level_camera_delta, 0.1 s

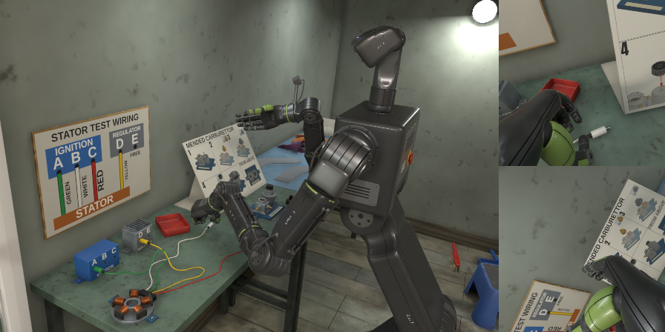R 0 323 1360, -95 7 -30, -26 36 90, 96, tips 15 -12 123, 21 106 124, 4 106 125, -13 107 122, -28 104 102. L -105 696 1298, 13 91 39, 94 1 -34, 10, tips 17 -29 106, 18 -65 108, 7 -44 74, -10 -41 65, -22 -39 60. Base. Camera 1511, 2 35 94, 100 -6 0

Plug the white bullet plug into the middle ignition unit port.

R500500500500500500500 L506511515500499500501t500500500i500500500m500500499r500500499l500500500 B500500500
